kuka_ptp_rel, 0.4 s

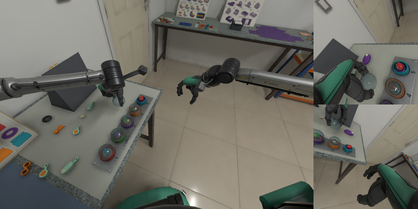R joints 83 80 -88 119 -111 45 -159, 482 -262 88, 0 0 -100, 91 41 0, 55, tips 15 12 125, 24 82 126, 6 82 125, -10 40 66, -21 39 60. L joints 95 28 -99 103 49 -87 100, 529 47 95, 0 1 -100, -94 -34 0, 48, tips 15 -14 125, 24 -77 126, 6 -77 125, -10 -41 59, -21 -40 54. Torso joints 240. Base. Head -14 42. Camera 137 -21 489, 63 -18 -76, -24 -97 3

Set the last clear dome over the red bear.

R: PTP_REL {A1 0.00, A2 -0.06, A3 0.00, A4 -0.14, A5 0.11, A6 -0.02, A7 -0.11}
R: GRIP(55.2)
L: PTP_REL {A1 -2.06, A2 -16.40, A3 1.14, A4 -20.26, A5 0.97, A6 2.36, A7 -2.98}
L: GRIP(33.2)
L: SET_ring({ring_x 0.5, ring_y -0.5, ring_z -1.7})
L: SET_little({little_x -0.4, little_y -1.1, little_z -0.5})
